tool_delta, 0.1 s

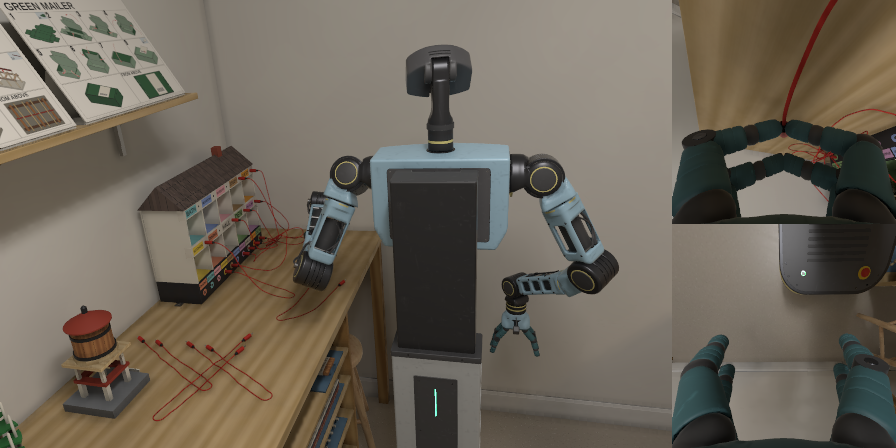R 478 1023 1438, 0 100 0, -96 0 27, 112, tips 19 -66 131, 19 66 131, -19 66 131, -19 -66 131. L -112 737 1704, -10 87 49, -98 0 -21, 2, tips 19 9 109, 19 -9 109, -19 -5 107, -19 4 107. Base. Camera 1681, -3 36 93, 100 8 0

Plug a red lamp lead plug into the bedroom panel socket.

Rm500500500r500500500 L480522497488501480498t500488489i500518483m500514486r500486485 B500500500
